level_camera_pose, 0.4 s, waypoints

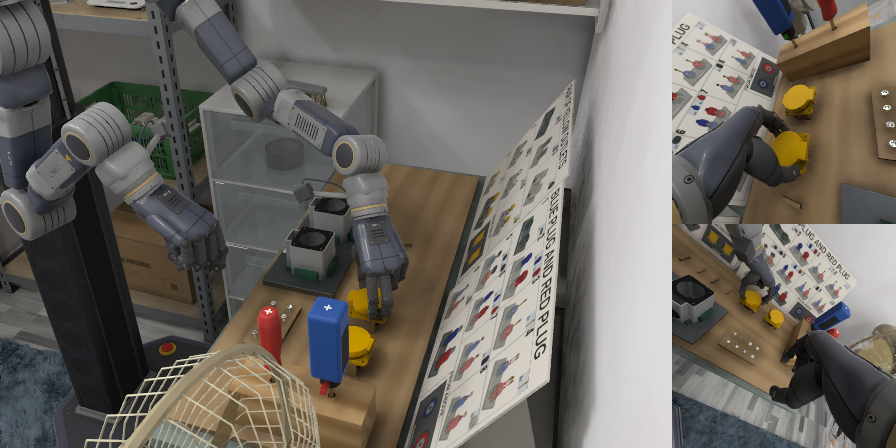R -212 569 747, 0 100 0, 95 0 -32, 26, tips 15 18 124, 15 75 125, 6 43 74, -10 41 66, -21 39 60. L 48 681 801, 0 100 0, -28 0 96, 53, tips 15 -14 124, 24 -81 126, 6 -81 125, -10 -40 59, -21 -40 54. Base. Camera 743, -1 55 83, 100 1 0
R447642437500600500595500468026t500500500i500500500m500500500r500500500l500500500 L512670450500600500472500596053t500500500i500500500m500500500r500500500l500500500 B500500500

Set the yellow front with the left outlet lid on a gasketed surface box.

L512663450500600500472500596038t501492499i500505500m500504499r500499498l500499497
